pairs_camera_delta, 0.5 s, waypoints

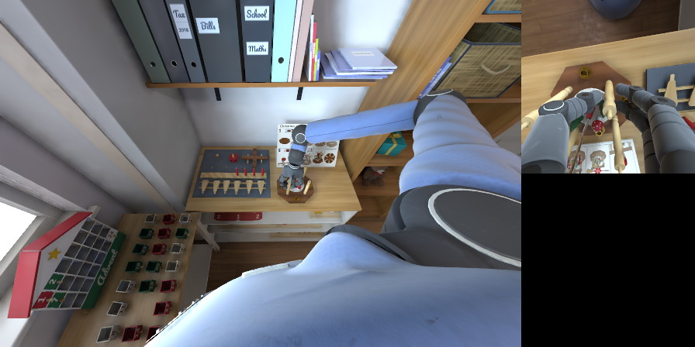R 171 69 1019, 1 61 79, -98 -16 13, 20, tips 0 -22 177, 15 21 178, -15 21 178. Base. Head -23 53. Camera 980, 0 -60 -80

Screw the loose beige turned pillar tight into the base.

position x=+0 y=-3 z=+1 rotation rx=-0.4 ry=-33.5 rz=-44.9 thumb thumb_x=+0 thumb_y=+0 thumb_z=-1 index index_x=+0 index_y=+0 index_z=+0 middle middle_x=+0 middle_y=+0 middle_z=+0 | base forward=+0 left=+0 turn_left=+0.0 | head pan=+0.1 tilt=-0.1
